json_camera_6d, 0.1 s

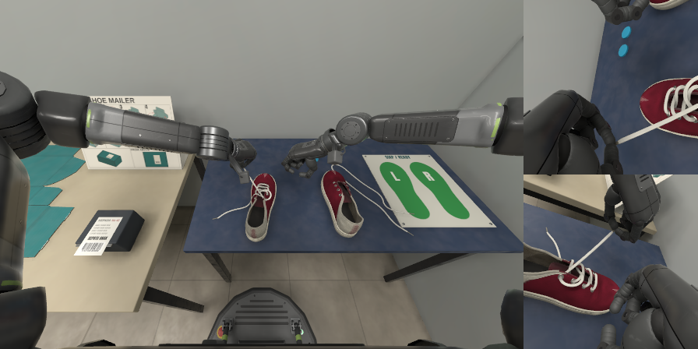R 113 2 570, -4 71 70, -88 -35 31, 6, tips 17 32 106, 18 62 108, 6 44 74, -10 40 66, -21 39 60. L -68 -28 611, -22 43 87, -74 51 -44, 0, tips 17 -39 107, 19 -52 109, 7 -44 67, -10 -41 60, -22 -41 55. Base. Head 0 46. Camera 601, 0 -65 -76
{"right": {"position": [0.113, 0.002, 0.570], "rotation": [-0.467, 0.609, -0.642, -0.884, -0.355, 0.306], "gripper": 0.006, "thumb": [0.017, 0.032, 0.106], "index": [0.018, 0.062, 0.108], "middle": [0.006, 0.044, 0.074], "ring": [-0.010, 0.040, 0.066], "little": [-0.021, 0.039, 0.060]}, "left": {"position": [-0.068, -0.028, 0.611], "rotation": [0.636, 0.745, -0.204, -0.739, 0.510, -0.440], "gripper": 0.000, "thumb": [0.017, -0.039, 0.107], "index": [0.019, -0.052, 0.109], "middle": [0.007, -0.044, 0.067], "ring": [-0.010, -0.041, 0.060], "little": [-0.022, -0.041, 0.055]}, "base": [0.000, 0.000, 0.000], "head": [-0.001, 0.800]}

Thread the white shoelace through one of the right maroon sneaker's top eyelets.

{"right": {"position": [0.113, 0.002, 0.570], "rotation": [-0.467, 0.608, -0.642, -0.884, -0.354, 0.306], "gripper": 0.006, "thumb": [0.017, 0.032, 0.106], "index": [0.018, 0.062, 0.108], "middle": [0.006, 0.044, 0.074], "ring": [-0.010, 0.040, 0.066], "little": [-0.021, 0.039, 0.060]}, "left": {"position": [-0.074, -0.036, 0.612], "rotation": [0.638, 0.743, -0.204, -0.737, 0.512, -0.442], "gripper": 0.000, "thumb": [0.018, -0.042, 0.105], "index": [0.020, -0.048, 0.106], "middle": [0.007, -0.044, 0.067], "ring": [-0.010, -0.041, 0.060], "little": [-0.021, -0.040, 0.054]}, "base": [0.000, 0.000, 0.000], "head": [-0.001, 0.800]}
